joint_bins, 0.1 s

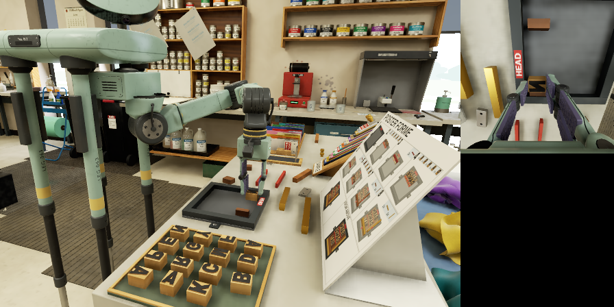R joints -51 105 80 121 72 91 18, 620 -84 37, 0 0 -100, -100 0 0, 33. Torso joints 617. Base. Camera 787 -818 365, -29 91 -29, 95 31 2

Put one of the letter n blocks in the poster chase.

127 128 128 129 129 127 128 103 128 128 128 128
